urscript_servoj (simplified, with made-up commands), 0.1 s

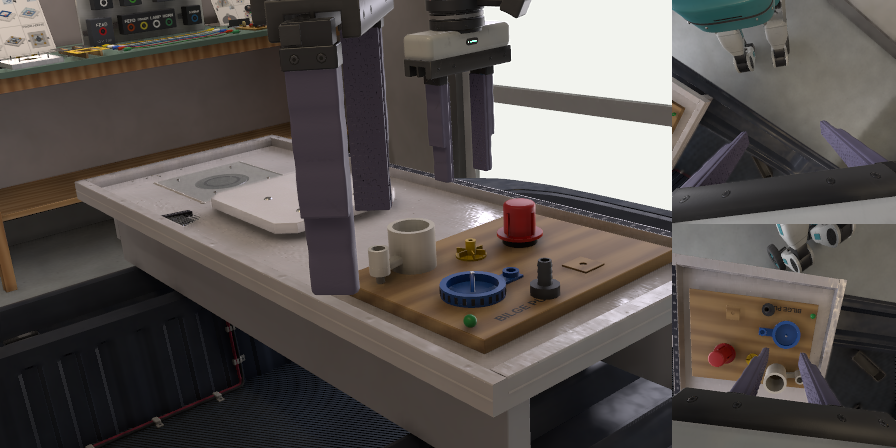R joints -19 112 30 100 -67 96 -117, 393 -439 965, -1 0 -100, 69 73 0, 53. L joints 140 24 -111 85 -46 97 -125, 425 117 1083, 0 0 -100, 0 100 0, 128. Torso joints 250. Base. Camera 332 596 1250, 20 -93 -32, -98 -18 -9
right: servoj([-0.3316, 1.9586, 0.5228, 1.7382, -1.1748, 1.6678, -2.0339])
right: rq_move(149)
left: servoj([2.4419, 0.4211, -1.9414, 1.4813, -0.8008, 1.6900, -2.1846])
left: rq_move(0)
set_torso([0.250])
set_base([0.000, 0.000, 0.0000])

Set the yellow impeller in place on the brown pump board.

right: servoj([-0.3447, 1.8706, 0.4808, 1.6956, -1.2785, 1.6557, -1.9506])
right: rq_move(187)
left: servoj([2.4422, 0.4205, -1.9416, 1.4796, -0.8008, 1.6917, -2.1855])
set_base([0.000, 0.000, -0.0002])
